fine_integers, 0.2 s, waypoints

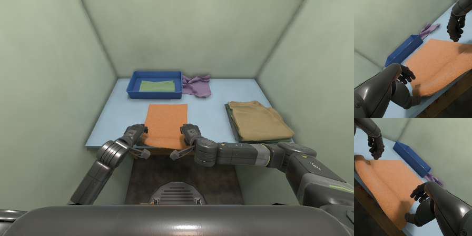R 358 -41 49, 23 6 -97, 93 26 24, 44, tips 15 18 125, 21 76 126, 4 77 126, -13 77 122, -28 79 110. L 358 171 48, 24 -4 -97, -95 17 -25, 46, tips 14 -17 124, 21 -77 125, 4 -77 125, -13 -78 122, -27 -80 109. Base. Head 0 52. Camera 78 0 593, 60 0 -80, 0 -100 0
35836,-4056,4896,18005,23759,2860,4393,1482,1754,12471,2086,7641,12564,375,7653,12554,-1268,7683,12170,-2760,7922,10976,35835,17109,4786,-19095,22724,-2822,4584,1445,-1662,12445,2120,-7744,12509,415,-7749,12512,-1253,-7769,12156,-2743,-8021,10944,0,0,0,0,9059

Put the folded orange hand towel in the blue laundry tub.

35831,-4065,4889,18001,23761,2859,4802,1485,1484,12470,2083,7783,12559,378,7799,12549,-1265,7827,12168,-2751,8054,10968,35842,17105,4781,-19094,22723,-2821,4744,1456,-1571,12445,2117,-7841,12508,419,-7818,12508,-1251,-7858,12158,-2744,-8102,10939,2,0,0,-6,9057
